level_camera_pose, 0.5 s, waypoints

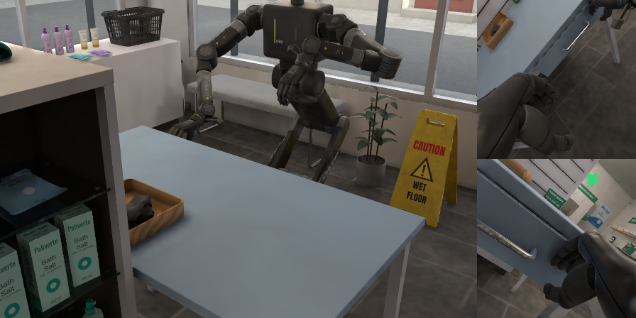R -245 835 1949, -34 82 -46, -48 -58 -66, 31, tips 15 24 124, 21 69 125, 4 70 126, -13 70 121, -28 72 109. L 203 626 1962, 7 100 5, 81 -9 58, 61, tips 15 -9 124, 21 -84 126, 4 -85 125, -13 -85 122, -28 -87 109. Base. Camera 1557, 0 41 91, 100 0 0
R439709737466582454452442434031t500500500i500500500m500500500r500500500l500500500 L551656741507600505581491558061t500500500i500500500m500500500r500500500l500500500 B500500500

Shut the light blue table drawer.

R438709736466582454452442434032m500502501 Lm500499500
